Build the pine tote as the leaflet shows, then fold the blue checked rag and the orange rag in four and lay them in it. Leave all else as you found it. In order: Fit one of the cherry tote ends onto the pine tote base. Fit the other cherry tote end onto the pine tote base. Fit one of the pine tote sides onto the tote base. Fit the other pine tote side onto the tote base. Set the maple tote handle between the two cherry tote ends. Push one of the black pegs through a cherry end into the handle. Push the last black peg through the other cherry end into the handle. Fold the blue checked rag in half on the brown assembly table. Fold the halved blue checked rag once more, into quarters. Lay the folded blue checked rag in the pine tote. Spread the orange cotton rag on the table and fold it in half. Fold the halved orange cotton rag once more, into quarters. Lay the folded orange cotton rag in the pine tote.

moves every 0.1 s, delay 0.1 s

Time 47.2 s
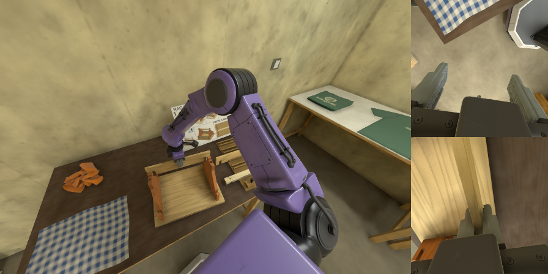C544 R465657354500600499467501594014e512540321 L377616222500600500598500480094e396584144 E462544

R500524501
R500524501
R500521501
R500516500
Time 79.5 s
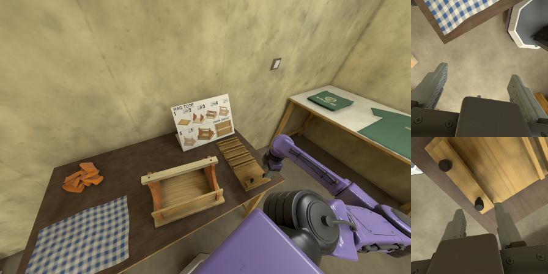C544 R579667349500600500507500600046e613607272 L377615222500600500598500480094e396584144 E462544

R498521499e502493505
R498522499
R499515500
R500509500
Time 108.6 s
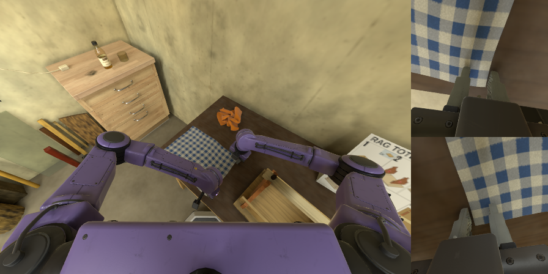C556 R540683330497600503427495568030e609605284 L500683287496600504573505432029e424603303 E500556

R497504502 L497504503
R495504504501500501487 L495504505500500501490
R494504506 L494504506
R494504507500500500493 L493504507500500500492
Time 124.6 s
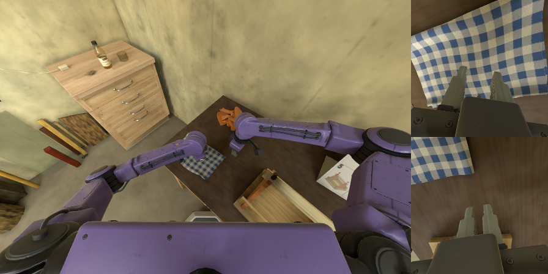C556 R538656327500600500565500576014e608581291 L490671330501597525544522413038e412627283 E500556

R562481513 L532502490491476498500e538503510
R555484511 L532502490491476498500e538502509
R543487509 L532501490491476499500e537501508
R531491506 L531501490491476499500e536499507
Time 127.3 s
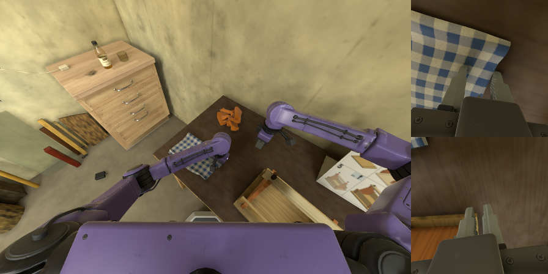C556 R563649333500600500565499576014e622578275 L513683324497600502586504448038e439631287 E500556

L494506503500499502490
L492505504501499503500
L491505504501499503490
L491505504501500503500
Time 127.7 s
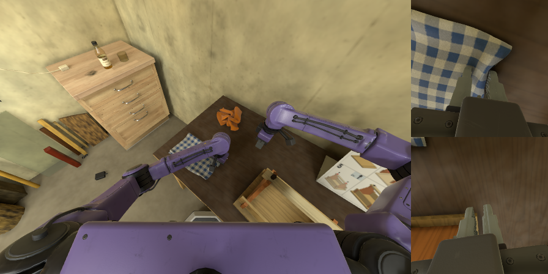C556 R563649333500600500565499576014e622578275 L512683325496600503586505449016e438630287 E500556

L492505504501500504493
L492505504502500505500
L493505504503500506500
L493505504503500507500
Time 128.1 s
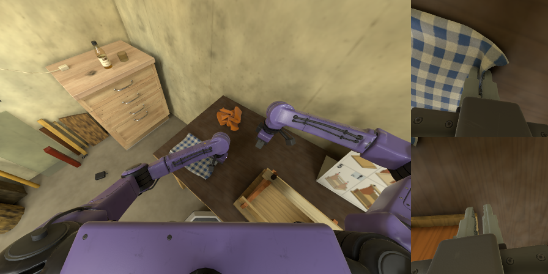C556 R563649333500600500565499576014e622578275 L510683326494600504585508449008e438630287 E500556

L493506504503500507500
hold
L494506503
L494505503
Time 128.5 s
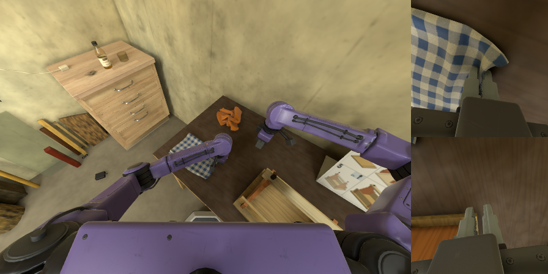C556 R563649333500600501565499576014e621578276 L509683326488599508585514449008e439629288 E500556

L494504503e500503497
L494501503
L494497503
L494492503
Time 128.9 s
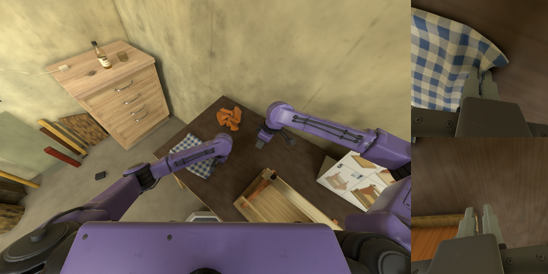C556 R563649333500600500565500576014e622578275 L509683326488599507585514449008e439630288 E500556

L495486503
L495484503501500500495
L495486503
L496491502
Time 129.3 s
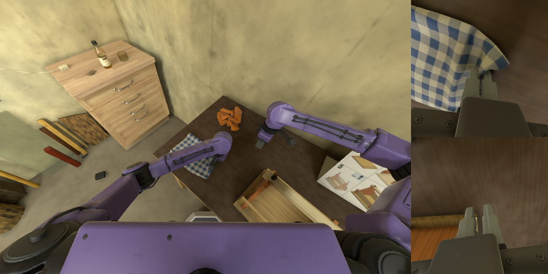C556 R563649333500600500565500576014e622578275 L507679327487599508585516449005e438628289 E500556

hold
hold
L500499500
Le503502498
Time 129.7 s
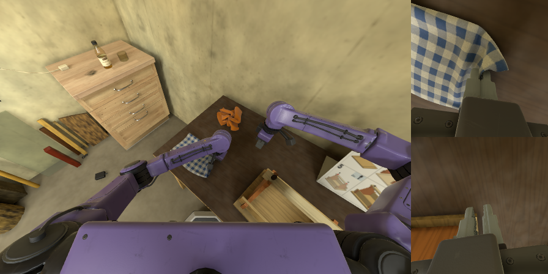C556 R563649333500600500565500576014e622578275 L506678327487599508585516449005e437628289 E500556

hold
hold
hold
hold
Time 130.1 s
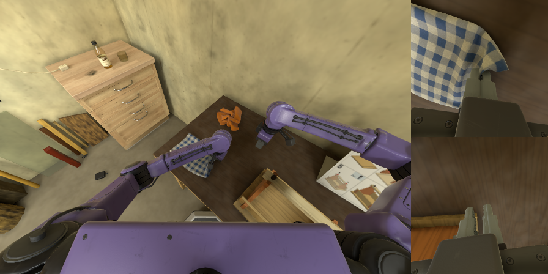C556 R563649333500600500565500576014e622578275 L507678327487599508585516449005e438629288 E500556

L498498502499501499500
L496494503497503497500
L492489506495505493500
L488484509493507490500
L483478513491508486500e475497501
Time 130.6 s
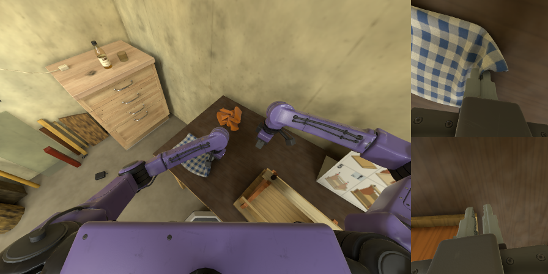C556 R563649333500600500565500576014e622578275 L505675329492600505583509445004e434628289 E500556

L477473517489509484500e472496501
L471470521488507483500
L465469526487505483500e465483507
L462474529486503482500e463477510
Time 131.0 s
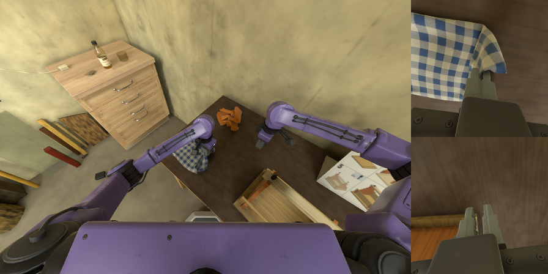C556 R563649333500600500565500576014e622578275 L497666335510599493578488439004e425626290 E500556

L459481531486501481500e463472511
L459495531486500481500e468475508
L460507531486500481500e476479506
L462519529487500482500
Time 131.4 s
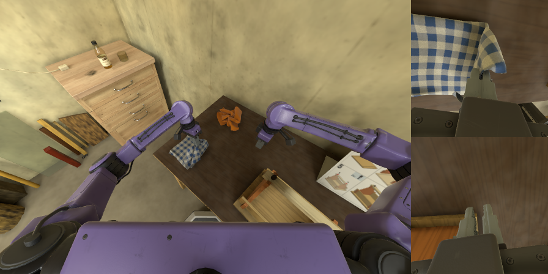C556 R563649333500600500565500576014e622578275 L486663343527594479573466441004e416619292 E500556

L464525528488499484500
L468529524491499487500e506494506
L472530522493499490500e513494507
L476529518e516495508
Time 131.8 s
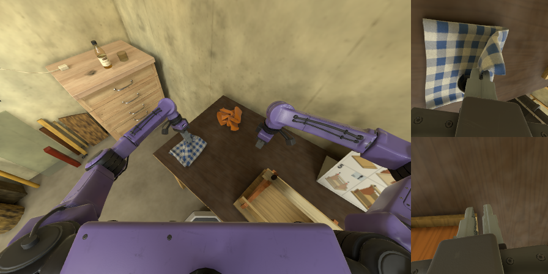C556 R563649333500600500565499576014e622578275 L474671352544584467565445447004e416615294 E500556

L479528516e520497508
L483525512e518498508
L487520510500500500500e517498506
L491513506e511498504
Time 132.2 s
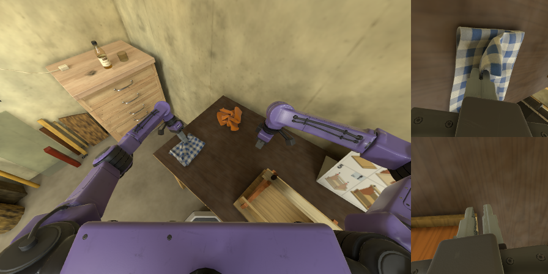C556 R563649333500600500565500576014e622578275 L468679357546582465564443448004e421614297 E500556

hold
hold
hold
hold
L500499500500500500510
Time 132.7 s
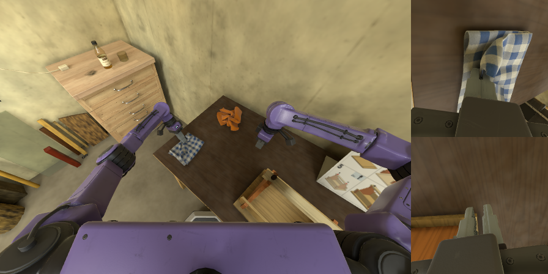C556 R563649333500600500565500576014e622578275 L466681358546582466564443448004e423614298 E500556

L499497501
hold
L498498501
L497494503
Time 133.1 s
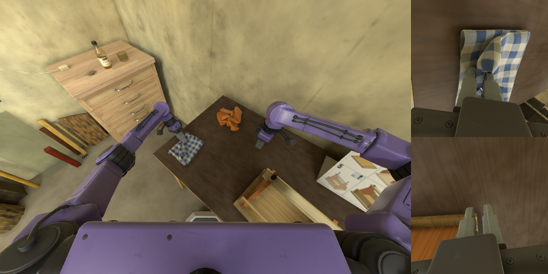C556 R563649333500600500565500576014e622578275 L466680358546582466564443448014e423614298 E500556

L494487505
L493476505
L494468504501500501534
L500469497504500506500
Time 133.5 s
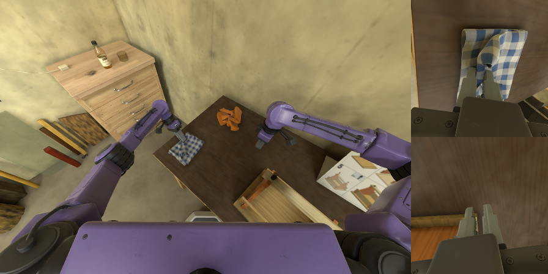C556 R563649333500600500565500576014e622578275 L465676359546582466564443448014e420612298 E500556

L508476489507499511500
L516488480511499516500
L520497475513498518500
L523503473514498519500
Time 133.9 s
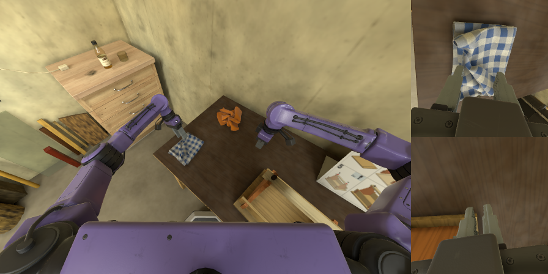C556 R563649333500600500565500576014e622578275 L466669357538588471569452446048e413611296 E500556

L522505473515498520500
L522506474515498520500
L522505475515498520500
L521505476514498519500
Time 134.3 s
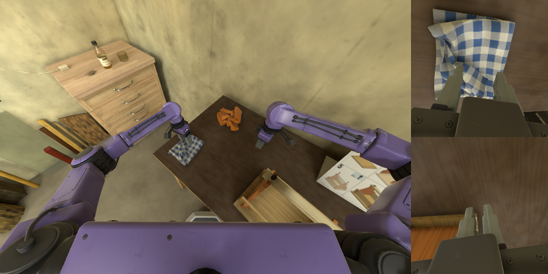C556 R563649333500600500565500576014e622578275 L474670348515598489579481441048e408611294 E500556

L518505479512498517500
L514509484509499513500
L509512489506499508500e510505502
L505511494503500504500e507506500
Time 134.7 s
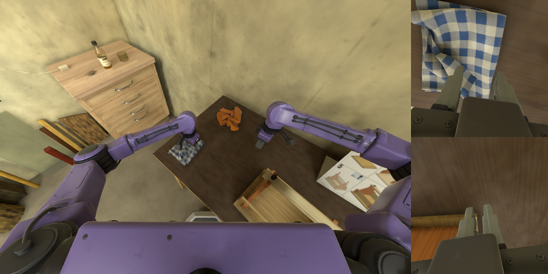C556 R563649333500600500565500576014e622578275 L479673342498600502581503442048e411610296 E500556

hold
hold
hold
hold
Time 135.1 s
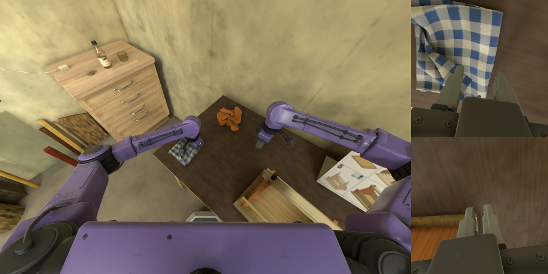C556 R563649333500600500565500576014e622578275 L480675341495600504581506442048e412611295 E500556

L502507500500501500496
L504515500500502500500
L505522500500503501500
L506523501e510511497
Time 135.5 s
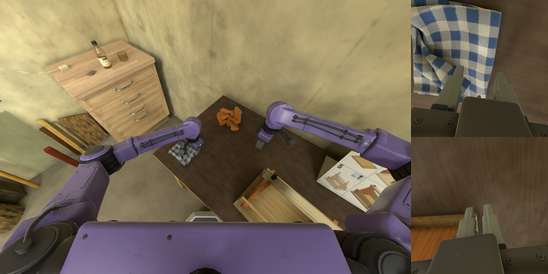C556 R563649333500600500565500576014e622578275 L481678341495600503580506441048e413613295 E500556

L504521501
L502517500
L500511500
L500506500
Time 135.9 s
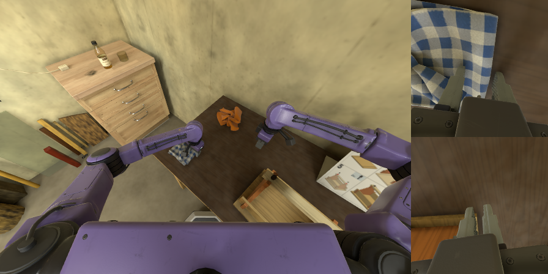C556 R563649333500600500565499576014e622578275 L482683341495600504580507440043e415615295 E500556

hold
L500507500500500500500
hold
hold
hold
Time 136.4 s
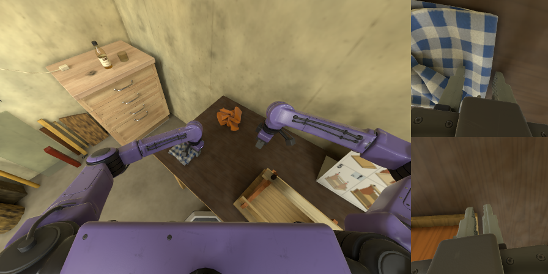C556 R563649333500600500565499576014e622578276 L482683341495600504580506440043e415615295 E500556

hold
L499507500
L498507501500500501493
L497507502501500501500
L495507504501500502492
L494507505502500502500
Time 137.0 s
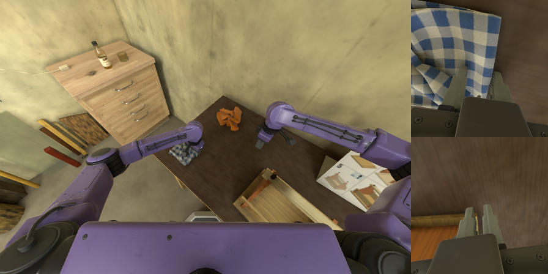C556 R563649333500600501565499576014e622578276 L482683342495600504579507440030e415615295 E500556

L493507505502500503490
L492507506502500503490
L493507505502500503494
L492507506503500504500
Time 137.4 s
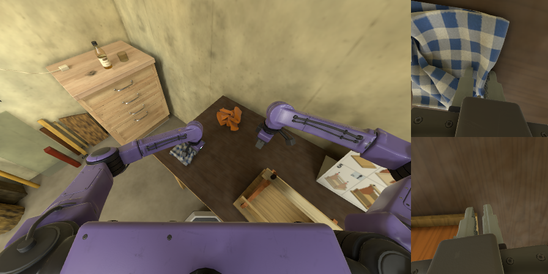C556 R563649333500600501565499576014e622578276 L481683343492599506579510440016e415615296 E500556

L492507505503500505492
L490507506
L492507505501500503495
L491507505501500502495
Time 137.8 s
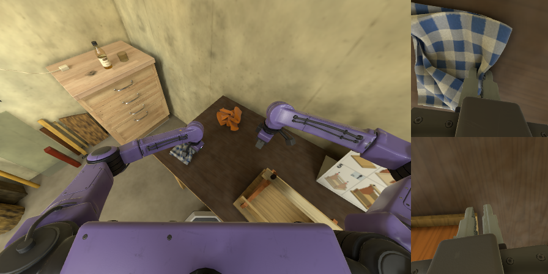C556 R563649333500600501565499576014e622578276 L479683344488599509578515440008e415614296 E500556

hold
L494507503
hold
L495507502
L495506502
L495503501e498503497
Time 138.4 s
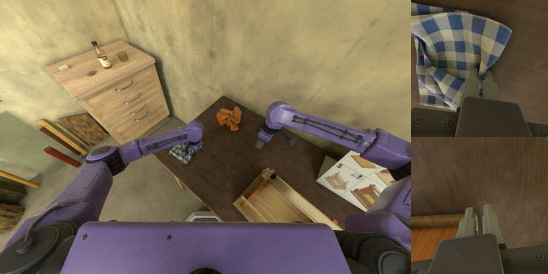C556 R563649333500600501565499576014e622578276 L478683345488599510578516440008e415614296 E500556

L496499501e498502498
L495493502e496499499
L495488503e495496501
L494486504
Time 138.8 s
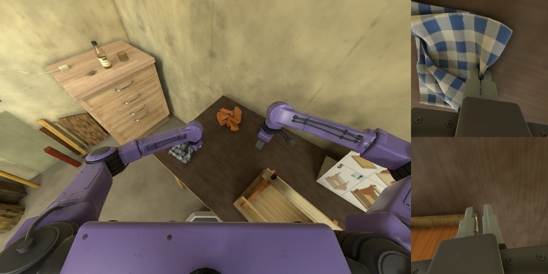C556 R563649333500600500565500576014e622578275 L478682344487599510578516440004e414614295 E500556

L495487504
L496490503
hold
hold
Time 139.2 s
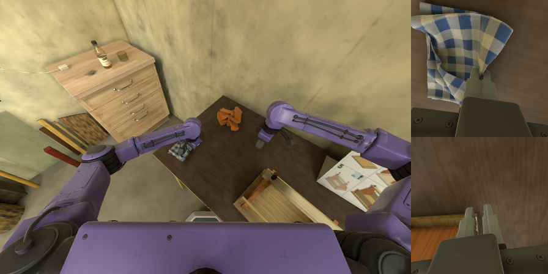C556 R563649333500600500565500576014e622578275 L476678345487599510578516440004e413612296 E500556

hold
hold
L498494502499500498500
L495487504497500496500
L491477507495500494500
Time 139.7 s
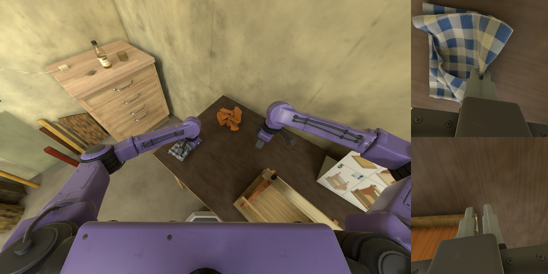C556 R563649333500600500565500576014e622578275 L476676346489599509579514440004e412611296 E500556

L488469509494500492500e486489499
L486462511494500492500e485486500
L485458511494500493500e486485500
L485454511496500495500e487480503
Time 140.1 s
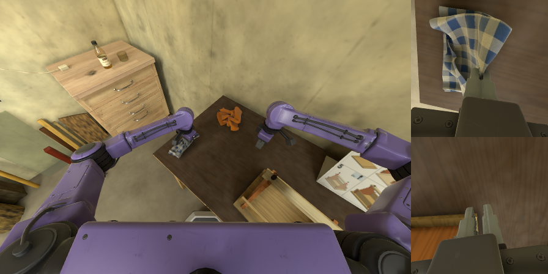C556 R563649333500600500565500576014e622578275 L472666349497600503579504439004e408607296 E500556

L485450511497500497500e489477504
L486450511e491476505
L487452510e493476505
L490461508e495480504
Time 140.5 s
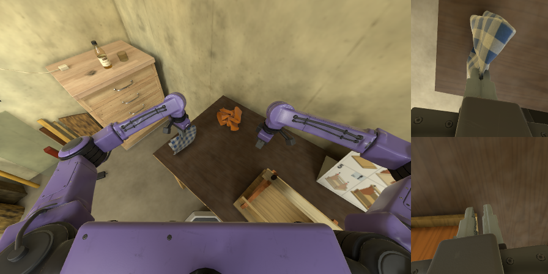C556 R563649333500600500565500576014e622578275 L467651352500600500579500439004e404600297 E500556

L493471506e497485503
L495483503
L497491502
hold
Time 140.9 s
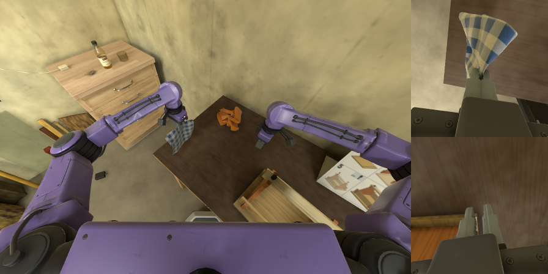C556 R563649333500600500565500576014e622578275 L465643354500600500579500439004e403596298 E500556

L500499500
hold
hold
hold
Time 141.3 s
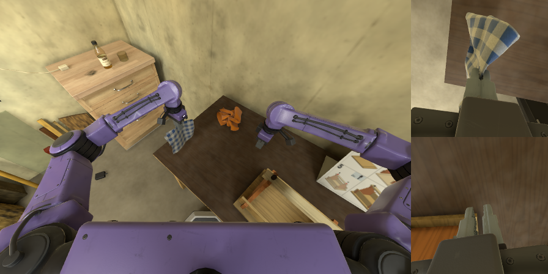C556 R563649333500600500565500576014e622578275 L465643354499600500579500439004e403596298 E500556

hold
hold
hold
hold
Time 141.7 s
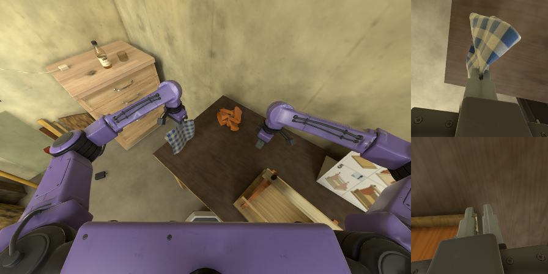C556 R563649333500600500565500576014e622578275 L465643354499600500579500439004e403596298 E500556

hold
hold
hold
hold
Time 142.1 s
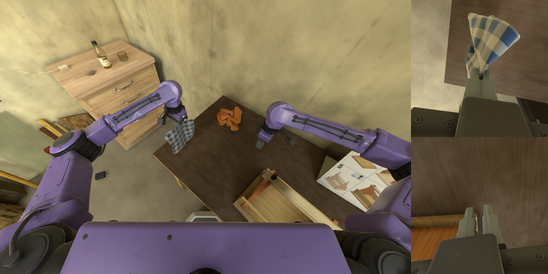C556 R563649333500600500565500576014e622578275 L465643354499600500579500439004e403596298 E500556

hold
hold
hold
hold
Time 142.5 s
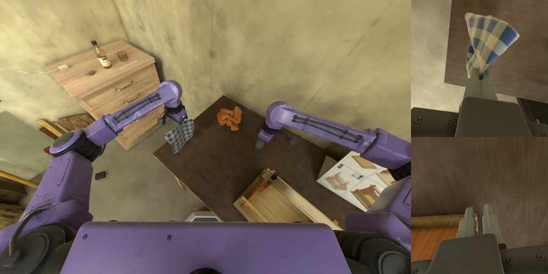C556 R563649333500600500565500576014e622578275 L465643354499600500579500439004e403596298 E500556

hold
hold
hold
hold
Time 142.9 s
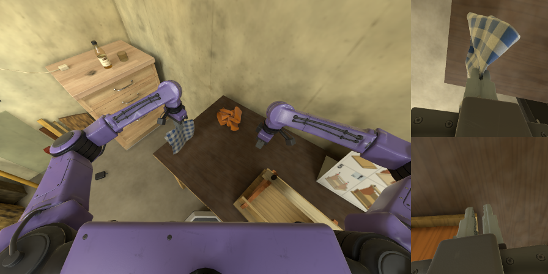C556 R563649333500600500565500576014e622578275 L465643354499600500579500439004e403596298 E500556

hold
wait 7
L500500500500497499500
L500499500500494499500
L499499500500489500500
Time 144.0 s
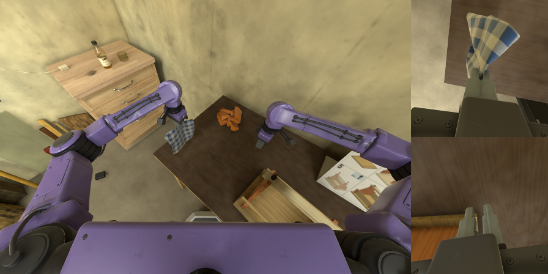C556 R563649333500600500565500576014e622578275 L465643354500600500580500440004e403596298 E500556

L500498500500485500500
L500498500500480500500e499497500
L500497500500477500500
L500497500500476500500
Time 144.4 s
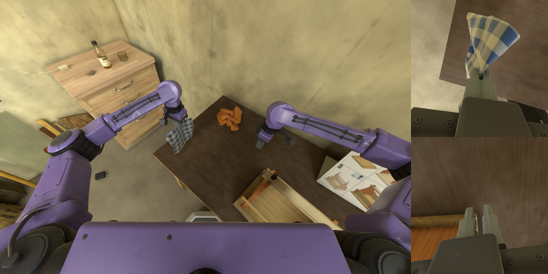C556 R563649333500600500565500576014e622578275 L465643354500600500589500454004e403594298 E500556

L500497500500475500500
L500498500500475500500
L500498500500474500500e499494501
L500497500500474500500
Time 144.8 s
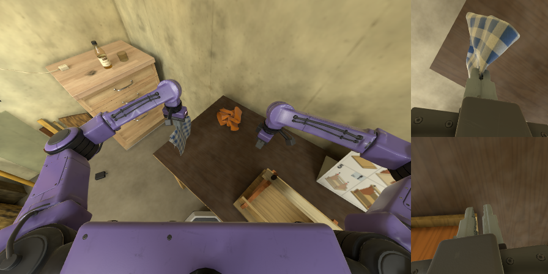C556 R563649333500600500565500576014e622578275 L465642354500600500598500480004e403592298 E500556

L500497499500474500500
L500497499500475500500e499496500
L500497500500475500500
L500498500500475500500
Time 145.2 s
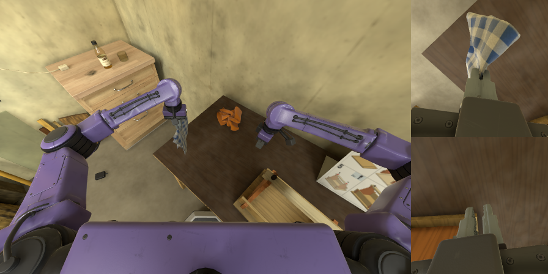C556 R563649333500600500565500576014e622578275 L465641354500600500600500508004e402590298 E500556

L500498500500474500500
L500498500500474500500e499496500
L500497500500474500500
L500497500500475499500
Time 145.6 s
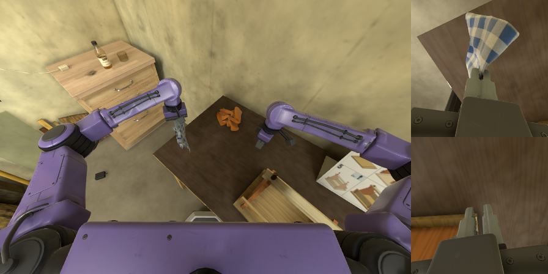C556 R563649333500600500565500576014e622578275 L465641354500600500595500532004e402589299 E500556

L500497500500475500500
L500497500500475500500
L500497500500474500500e500494501
L500497500500474500500
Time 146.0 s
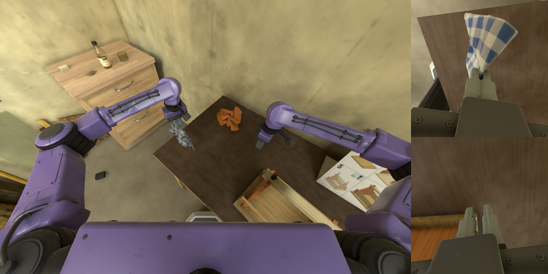C556 R563649333500600500565500576014e622578275 L465640354500600500581500559004e402586299 E500556

L500497500500474500500
L500497500500475500500
L499498499500476500500e499495500
L499498499500477500500
